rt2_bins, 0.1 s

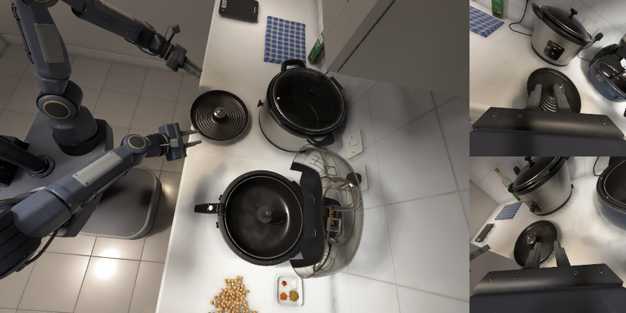R 528 135 176, 66 54 -52, 37 -84 -39, 26. L 489 427 157, 87 -15 -46, 2 -93 35, 26. Camera 601 -191 880, 9 36 -93, 99 10 13

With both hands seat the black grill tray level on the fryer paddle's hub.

0 136 140 115 128 130 119 195 135 132 118 124 134 132 195
